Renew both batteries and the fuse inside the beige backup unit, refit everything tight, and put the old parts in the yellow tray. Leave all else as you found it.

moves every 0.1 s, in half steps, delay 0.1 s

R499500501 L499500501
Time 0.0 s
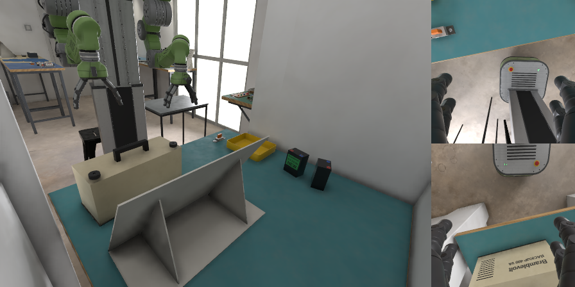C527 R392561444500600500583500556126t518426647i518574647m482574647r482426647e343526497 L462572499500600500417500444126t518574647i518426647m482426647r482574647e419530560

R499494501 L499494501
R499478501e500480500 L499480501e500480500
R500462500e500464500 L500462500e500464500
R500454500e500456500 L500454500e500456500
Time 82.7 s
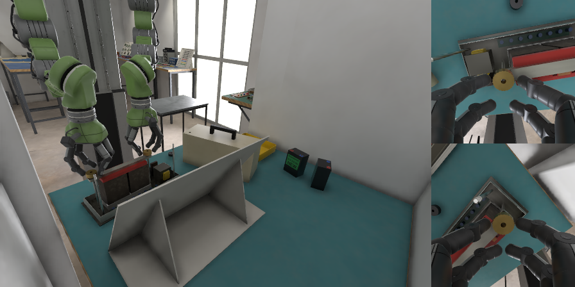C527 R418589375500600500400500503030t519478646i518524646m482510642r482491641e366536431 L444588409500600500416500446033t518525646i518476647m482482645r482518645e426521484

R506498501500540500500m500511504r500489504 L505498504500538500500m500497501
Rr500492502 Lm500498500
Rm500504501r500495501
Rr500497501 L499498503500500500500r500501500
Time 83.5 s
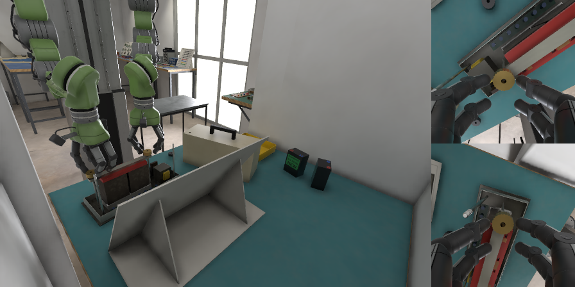C527 R420588375500600500408500538031t519477647i518524646m482523646r482476647e367537430 L446589409500600500402500479031t518523646i518476647m482476647r482524647e426520484

Rt500505500r500505500 Lt500495500i500505500m500505500r500495500
Rt499500500i500496500m500495500r500505500 Lt500501500i500505500m500505500r500495500
Rt500508497i500490497m500491497r500510497 Lt500493498i500510497m500509497r500491497
Rt500523490i500470487m500471486r500529486 Lt500478490i500530486m500528486r500471486
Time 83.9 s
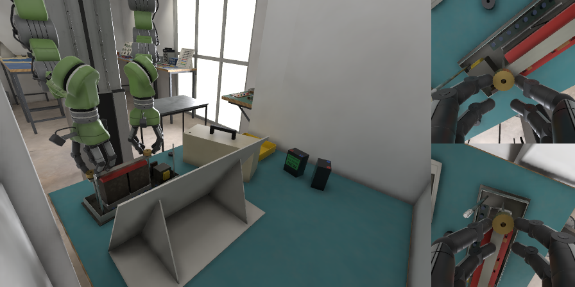C527 R420588374500600500408500538025t518480647i518521646m482518646r482483647e367537430 L446589409500600500402500479025t518521647i518480647m482483647r482517647e426520484

Rt500535480i500456471m500459471r500541471 Lt500465480i500545470m500542471r500458471
Rt500536478i500454468m500464473r500535473 Lt500464478i500547467m500536473r500464473
R495498503500478500500t500534480i500455471m500470479r500530478 L496498501499478498500t500465480i500546469m500531478r500469478
R489498505500438500500t500532483i500457474m500472482r500528482 L490498500499438498500t500467482i500545471m500530480r500470480
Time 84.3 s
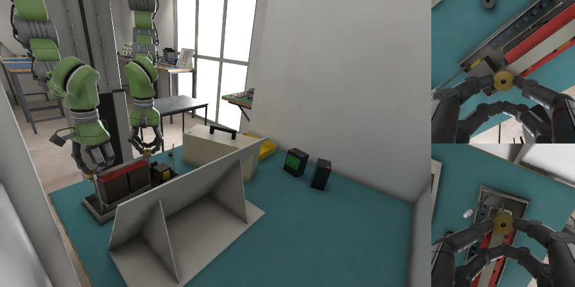C527 R420589374500600500407500537020t518483646i518519646m482505640r482496641e367537430 L446589409500600500402500478020t518518646i518482646m482495641r482505641e426520484

R483498504500404500500i500458475m500473483e497498502 L487496495500404500500i500544471m500529480r500471480e497502492
R481498501500386500500t500531484r500527483 L486496490500386500500t500468483i500544472m500529481
R481498496500380500500t500530484i500459476m500474483r500526483 L489498488500378500500i500543473m500528481r500472481
R483498492500378500500t500529485i500460477m500475484r500525484 L491498487497376499500t501469484i500542474m500527482r500473482
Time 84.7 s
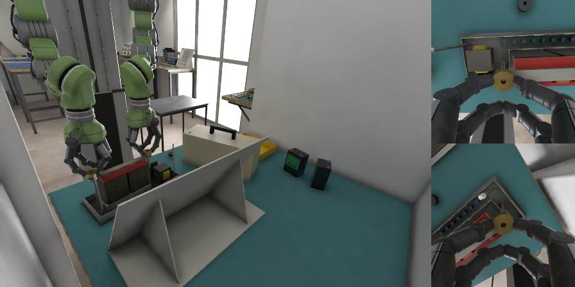C527 R417589375500600500405500468020t519483646i518519646m482505641r482496641e365536431 L443589407500600501439501421020t518518646i518482646m482495641r482505641e426521483

R486498490500382500500t500528486i500462479m500476486r500524485 L494498485497380499500t501470485i500541475m500527483
R489498488500388500500m500477486r500523485 L500496486500388500500m500526483r500474483
R493498490500416500500t500527487i500463480r500523486 L502496489500416500500i500541476m500526484
R498498497500458500500m500477487r500522487 L502498496500458500500t500471485i500540476m500525484r500475484
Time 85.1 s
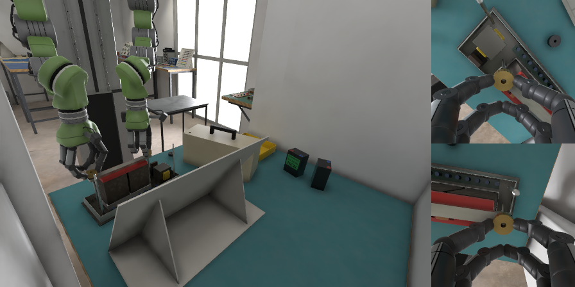C527 R414589372500600500458500409020t519483646i518519646m482505641r482496641e364534431 L442589404500600500517500401020t519518646i518482646m482495641r482505641e426523480

R500498500i500464481m500478487
Rt500526487r500521487 Lt500472486i500539477m500524485r500476485
Rt500526488i500465482m500479488
R501498502500502500500t500514495i500481493m500489495r500511495 L501498504500502500500t500485495i500521492m500513494r500487494
R502498503500508500500t499500500i500499500m500499500r500501500 L499498506500508500500t500499500i500501500m500501500r500499500
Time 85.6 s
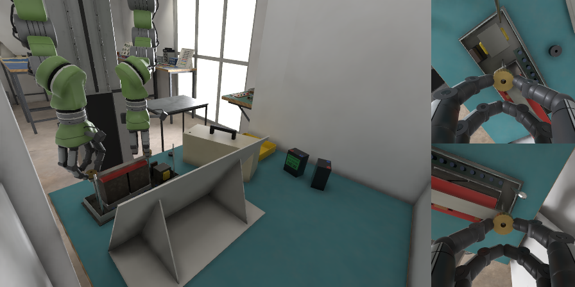C527 R414589372500600500468500405020t519483646i518519646m482505642r482495642e364533431 L442589403500600500527500404020t518518646i518482646m482495641r482505641e426523479

R503498508500530500500t500499500i500501500m500501500r500499500 L498498508500530500500t500501500i500499500m500499500r500501500
R506500513498564501500t500499500i500501500m500501500r500499500 L499498513500564500500t500501499i500499499m500499499r500501499
R510500515498594501500t501499499i500501499m500501499r500499499 L502498518500594500500t500501499i500499499m500499499r500501499
R513498515499612498500t500498500i500502500m500502500r500498500 L505500521500612500500t500502500i500498500m500498500r500502500
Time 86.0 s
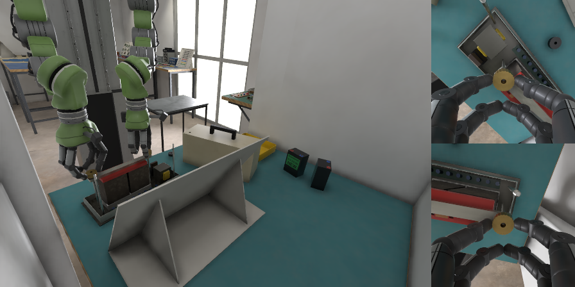C527 R414589373500600500447500415025t519480647i518521646m482507643r482493643e364534431 L442588404500600500504500400026t519521646i518479647m482493642r482507642e426523480

R515498511499620498500t500496500i500504500m500510502r500489502 L506498520500620500500t500503500i500497500m500497500r500503500
R517498510500624500500t500497500i500505500m500512503r500487503 L510498518500622500500
R518498505500618500500i500503500m500512503r500488503 L513498515500618500500i500499500m500496501r500504501
R516498501500606500500i500499500m500508502r500492502 L515500511500608500500t500499500m500491503r500509503
